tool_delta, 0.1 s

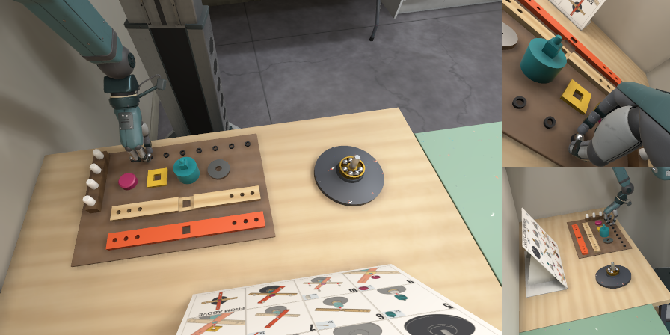R -304 582 398, 0 100 0, 1 0 -100, 4, tips 15 32 124, 16 59 126, 6 43 74. Base. Camera 605, -4 86 52, 100 5 0

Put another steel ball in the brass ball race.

R500500500500500500496t500507498i500496498m500500499 B500500500
